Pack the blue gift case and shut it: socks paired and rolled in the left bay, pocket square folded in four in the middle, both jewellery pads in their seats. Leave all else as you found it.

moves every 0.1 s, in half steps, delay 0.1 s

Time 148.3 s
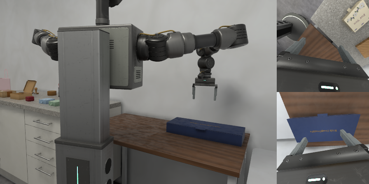C507 R600542551500600500408500538110e614458495 L395540606500600500502500600110e341450590

hold
hold
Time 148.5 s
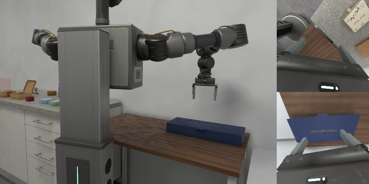C507 R600542551500600500408500538110e614458495 L395540606500600500502500600110e341450590

done
